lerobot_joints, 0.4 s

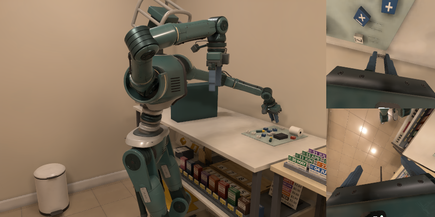R joints 147 55 -115 115 -53 98 -124, 343 -237 397, 0 0 -100, 0 100 0, 110. L joints 68 53 -83 49 63 -55 58, 581 590 50, 29 37 -88, -79 61 -1, 21. Torso joints 471. Base. Camera 522 -1229 562, -35 90 -24, 93 36 -2
{"right_j1.pos": 146.5, "right_j2.pos": 54.9, "right_j3.pos": -115.4, "right_j4.pos": 115.4, "right_j5.pos": -53.0, "right_j6.pos": 98.0, "right_j7.pos": -124.1, "right_grip.pos": 100, "left_j1.pos": 67.5, "left_j2.pos": 53.5, "left_j3.pos": -82.7, "left_j4.pos": 48.6, "left_j5.pos": 62.8, "left_j6.pos": -55.4, "left_j7.pos": 58.2, "left_grip.pos": 19, "t1.pos": 470.8, "forward.pos": 0.0, "left.pos": 0.0, "turn_left.pos": 0.0}

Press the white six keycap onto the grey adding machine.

{"right_j1.pos": 146.5, "right_j2.pos": 54.9, "right_j3.pos": -115.4, "right_j4.pos": 115.4, "right_j5.pos": -53.0, "right_j6.pos": 98.0, "right_j7.pos": -124.1, "right_grip.pos": 100, "left_j1.pos": 74.6, "left_j2.pos": 66.3, "left_j3.pos": -79.2, "left_j4.pos": 65.6, "left_j5.pos": 67.0, "left_j6.pos": -70.4, "left_j7.pos": 63.1, "left_grip.pos": 11, "t1.pos": 470.8, "forward.pos": -0.1, "left.pos": 0.1, "turn_left.pos": 0.0}
